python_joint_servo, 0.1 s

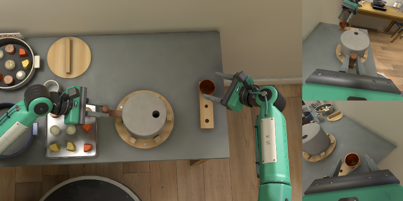R joints 33 48 -42 67 -69 63 -86, 640 -358 82, 22 74 -63, 96 -28 1, 72. L joints 11 16 -34 107 58 -65 135, 483 -37 127, 15 -81 -57, -98 -18 0, 21. Torso joints 777. Base. Camera 278 -223 1348, 21 4 -98, 20 -98 0
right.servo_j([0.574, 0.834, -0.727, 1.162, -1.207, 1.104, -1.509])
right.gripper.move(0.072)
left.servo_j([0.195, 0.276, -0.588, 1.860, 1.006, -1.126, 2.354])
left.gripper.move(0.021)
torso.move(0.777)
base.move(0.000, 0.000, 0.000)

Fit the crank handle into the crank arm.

right.servo_j([0.574, 0.833, -0.727, 1.161, -1.207, 1.105, -1.510])
left.servo_j([0.192, 0.274, -0.590, 1.858, 1.004, -1.122, 2.352])
left.gripper.move(0.012)
